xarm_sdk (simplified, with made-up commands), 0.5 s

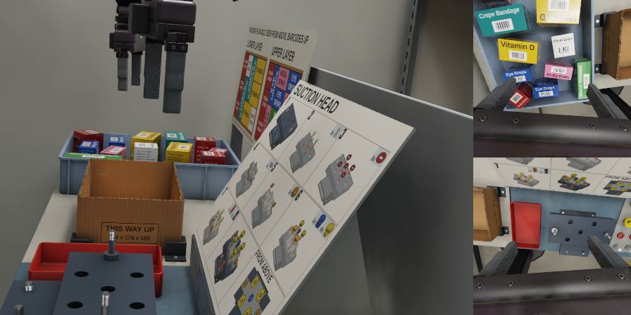R 408 -348 304, 0 0 -100, 0 -100 0, 110. L 485 316 243, 3 -1 -100, -41 -91 0, 110. Base. Camera 227 -1131 409, 34 91 -22, 94 -33 9
right.set_servo_cartesian([408.5, -347.6, 304.4, -180.0, 0.1, 0.0])
right.set_gripper_position(850)
left.set_servo_cartesian([485.3, 315.6, 243.2, -179.8, -1.9, -24.0])
left.set_gripper_position(850)
base.move(0.0, 0.0, 0.0)

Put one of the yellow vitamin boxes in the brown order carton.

right.set_servo_cartesian([408.5, -347.8, 303.9, -180.0, 0.1, 0.0])
left.set_servo_cartesian([479.5, 328.3, 248.2, -179.4, -0.3, -25.4])
base.move(-0.1, 0.2, 0.0)
